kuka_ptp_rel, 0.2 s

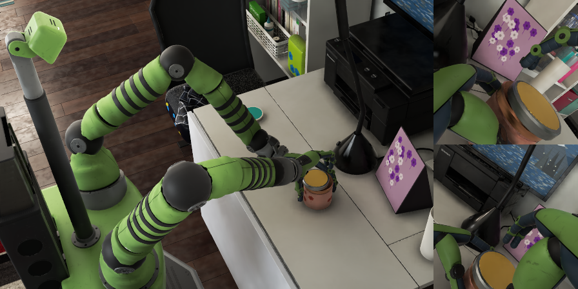R joints 20 18 27 124 24 -18 -51, 651 -187 109, 36 10 -93, 89 24 37, 105, tips 15 -19 143, 24 101 144, 6 101 144. L joints -28 55 -13 101 134 45 -87, 660 -185 41, -7 -94 -34, -100 8 0, 94, tips 15 12 145, 23 -97 144, 6 -98 144. Torso joints 294. Camera 20 -1214 1414, 23 68 -69, 92 -38 -7

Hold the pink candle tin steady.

R: PTP_REL {A1 -3.09, A2 -6.02, A3 -2.87, A4 0.79, A5 4.88, A6 4.67, A7 -2.29}
R: GRIP(105.0)
L: GRIP(97.2)
L: SET_thumb({thumb_x -0.2, thumb_y 6.0, thumb_z -1.7})
L: SET_index({index_x 0.2, index_y -2.0, index_z 0.0})
L: SET_middle({middle_x 0.0, middle_y -1.9, middle_z 0.0})
